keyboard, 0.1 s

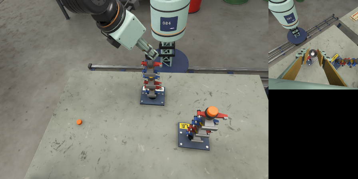R 1 445 459, 39 87 30, 60 0 -80, 39. Camera 837, -12 84 53, 99 14 0

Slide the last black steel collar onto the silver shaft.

> f4 x9
